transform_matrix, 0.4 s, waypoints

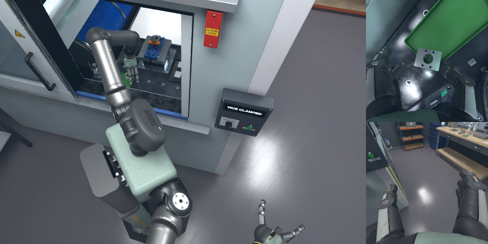R 399 -453 365, 90 27 -35, 32 -94 9, 126, tips 0 -75 145, 23 74 147, 0 74 147, -23 74 147. L 220 685 65, -22 -6 -97, 2 100 -7, 43, tips 0 31 144, 23 -78 145, 0 -30 146, -23 -78 145. Base. Camera 22 -381 1349, 23 41 -88, 88 -48 0
right matrix: 0.308 0.323 0.895 0.399 0.192 -0.942 0.274 -0.453 0.932 0.088 -0.352 0.365; gripper: 0.126; thumb: 0.000 -0.075 0.145; index: 0.023 0.074 0.147; middle: 0.000 0.074 0.147; ring: -0.023 0.074 0.147
left matrix: -0.976 0.022 -0.219 0.220 0.036 0.998 -0.060 0.685 0.217 -0.067 -0.974 0.065; gripper: 0.043; thumb: 0.000 0.031 0.144; index: 0.023 -0.078 0.145; middle: 0.000 -0.030 0.146; ring: -0.023 -0.078 0.145
base: 0.000 0.000 0.000

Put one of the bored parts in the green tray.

right matrix: 0.307 0.323 0.895 0.398 0.192 -0.942 0.275 -0.454 0.932 0.087 -0.351 0.365
left matrix: -0.866 0.038 -0.498 0.198 0.056 0.998 -0.020 0.691 0.496 -0.045 -0.867 0.062; gripper: 0.029; thumb: 0.000 -0.003 0.131; middle: 0.000 0.019 0.120; ring: -0.023 -0.077 0.146
